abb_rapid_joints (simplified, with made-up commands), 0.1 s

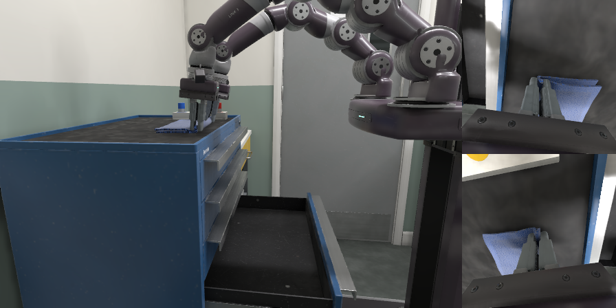R joints -11 47 8 67 0 46 -82, 610 -79 977, 20 4 -98, -98 -5 -21, 9. L joints -4 49 1 73 0 50 -83, 594 150 977, 11 -1 -99, 99 6 11, 9. Torso joints 718. Base. Camera 374 914 1071, 16 -96 -21, -99 -16 -1
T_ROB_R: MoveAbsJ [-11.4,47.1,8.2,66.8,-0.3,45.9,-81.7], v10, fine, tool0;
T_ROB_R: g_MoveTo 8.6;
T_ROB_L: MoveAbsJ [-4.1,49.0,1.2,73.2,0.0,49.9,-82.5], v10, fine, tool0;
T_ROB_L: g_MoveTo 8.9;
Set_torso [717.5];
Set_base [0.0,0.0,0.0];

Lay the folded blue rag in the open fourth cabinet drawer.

T_ROB_R: MoveAbsJ [-11.3,48.8,7.6,65.1,-0.2,46.7,-81.9], v80, fine, tool0;
T_ROB_R: g_MoveTo 8.2;
T_ROB_L: MoveAbsJ [-4.1,50.3,0.9,71.8,-0.1,50.4,-82.4], v60, fine, tool0;
T_ROB_L: g_MoveTo 4.3;
Set_base [0.2,0.0,0.0];
